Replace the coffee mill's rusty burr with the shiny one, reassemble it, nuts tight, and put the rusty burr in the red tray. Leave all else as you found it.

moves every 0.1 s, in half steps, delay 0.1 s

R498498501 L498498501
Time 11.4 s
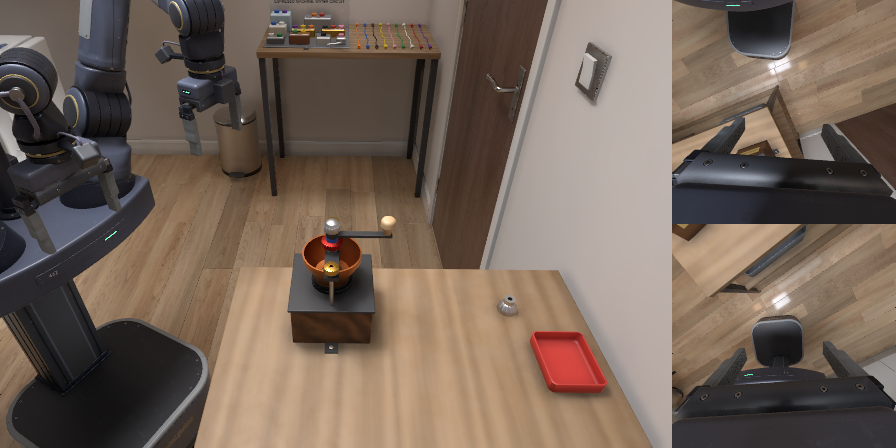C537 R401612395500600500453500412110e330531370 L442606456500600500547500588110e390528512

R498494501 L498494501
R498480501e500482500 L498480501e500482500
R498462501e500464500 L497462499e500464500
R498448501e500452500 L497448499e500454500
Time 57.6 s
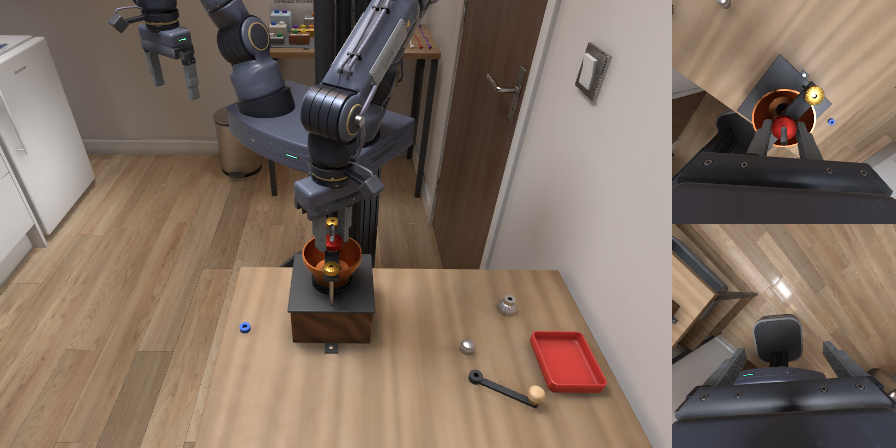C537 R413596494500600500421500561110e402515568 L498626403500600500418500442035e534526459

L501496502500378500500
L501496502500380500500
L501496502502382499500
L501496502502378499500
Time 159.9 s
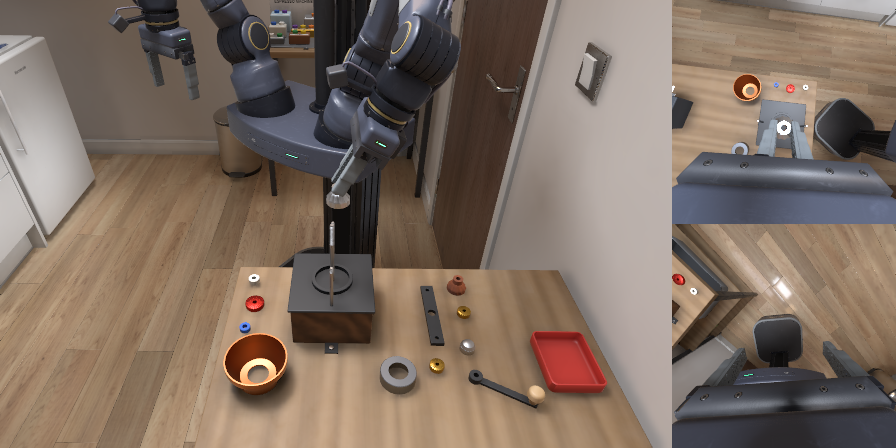C537 R413596494500600500421500561110e402515568 L499598403453588500499500600018e535516475

L497498502498502501500
hold
hold
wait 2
L502512503
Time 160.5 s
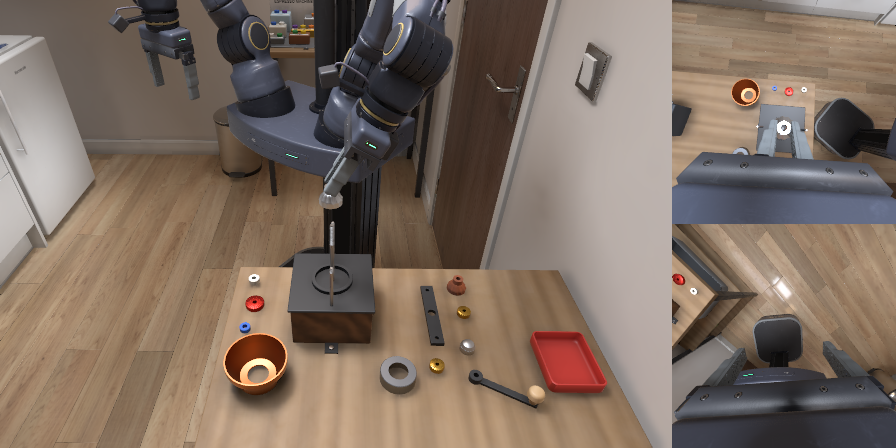C537 R413596494500600500421500561110e402515568 L497598403452588500501500600018e534516475

L502530503
L502546503
L504554503
L502544503
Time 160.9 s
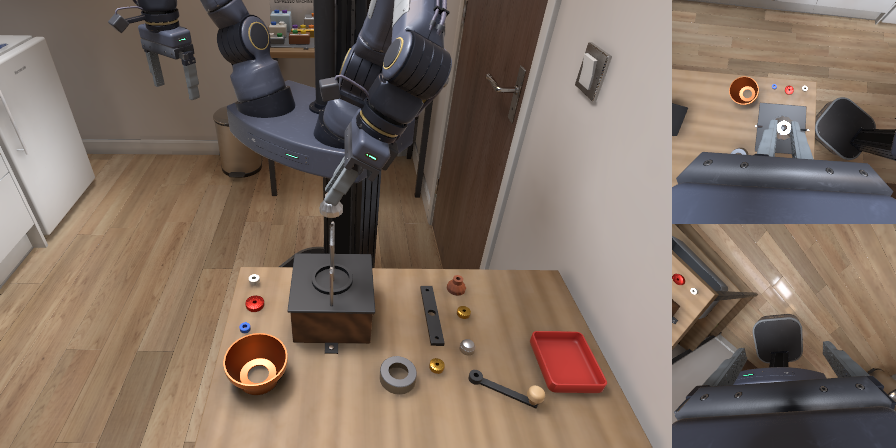C537 R413596494500600500421500561110e402515568 L497604403452588501501500600018e534517472

L499526503
L499510503
hold
hold
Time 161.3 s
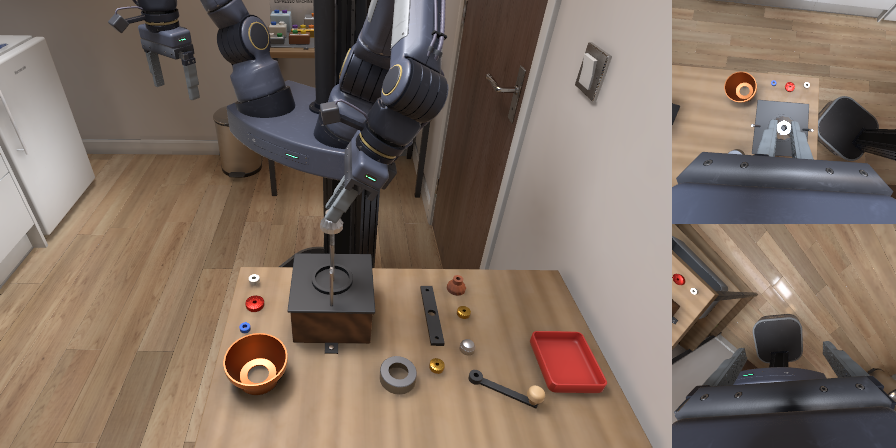C537 R413596494500600500421500561110e402515568 L497611403452588501501500600018e533519470

hold
L501516502
L501540502
L500580504
L499604503
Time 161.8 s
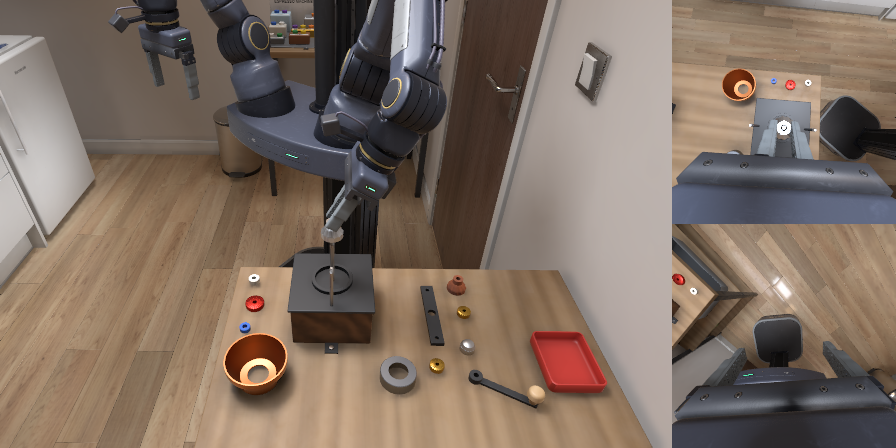C537 R413596494500600500421500561110e402515568 L497615403452588500501500600018e533520467

L502608503
L502590503
L502558503e505530468
L499536503500500500517e504520479
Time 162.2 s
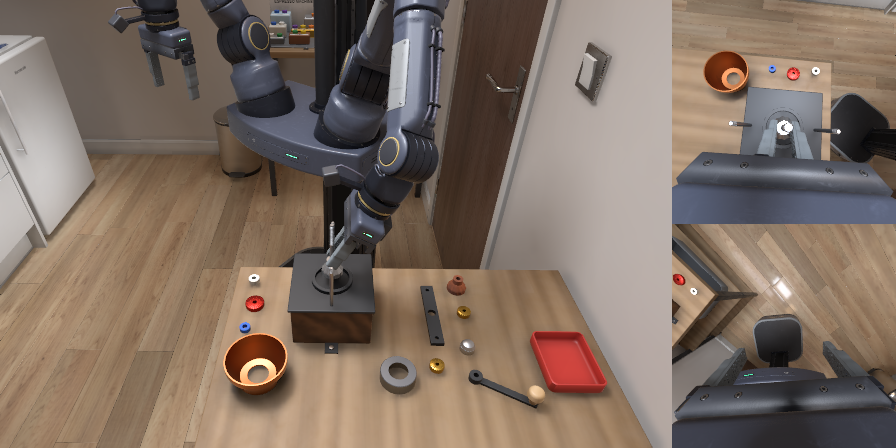C537 R413596493500600500421500561110e402515568 L497637403452588501501500600018e532527457

L499514503e502510492
L499502503e501502497
hold
hold
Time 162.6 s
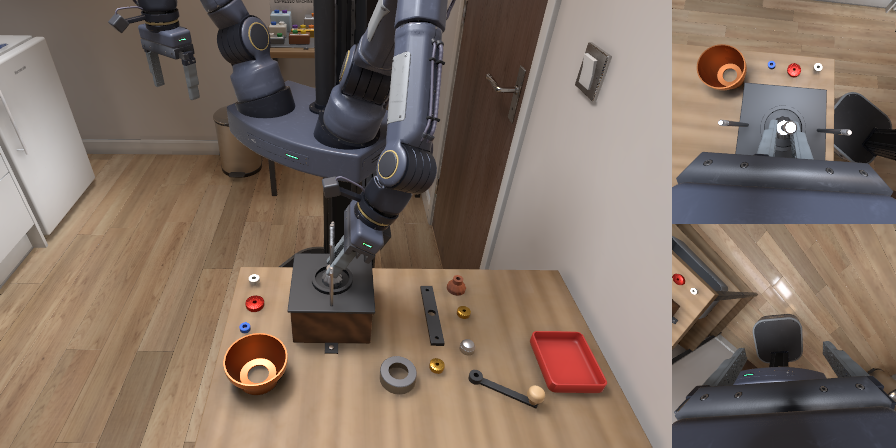C537 R414596494500600500421500561110e402515568 L497641403452588501501500600018e533530454

hold
hold
hold
L499480503
L501458502
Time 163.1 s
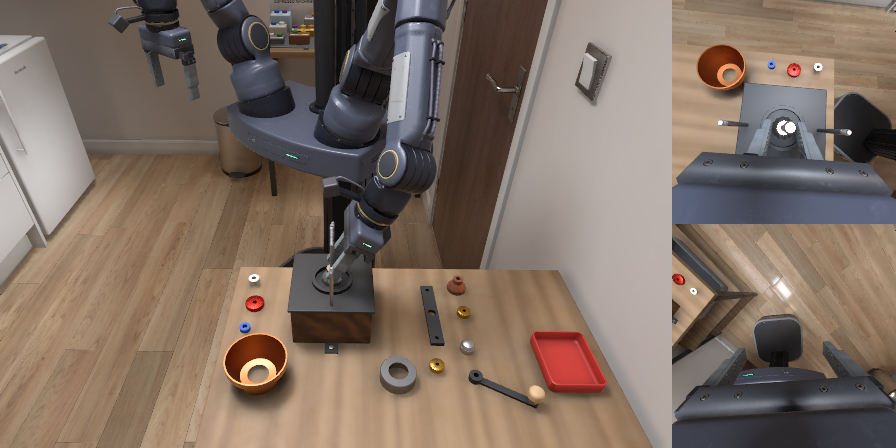C537 R413596494500600500421500561110e402515568 L497640403452588501501500600035e533530454

L501424502
L499398503
L499388503
L502400499500500500536
